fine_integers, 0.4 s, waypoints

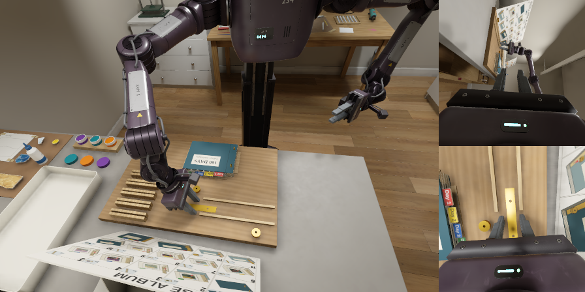R 587 -310 37, 7 34 -94, 98 -21 0, 33. L 336 196 132, 48 -88 0, 0 0 100, 24. Base. Camera 922 -192 663, -68 -3 -73, 4 100 -8
58724,-31018,3670,-22473,-18237,-3966,3281,33618,19586,13205,15342,3943,3976,2431,0,0,0

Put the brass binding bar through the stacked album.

58738,-30978,3498,-22363,-18318,-4016,188,33662,19613,13195,15303,3996,3979,2431,2,9,10
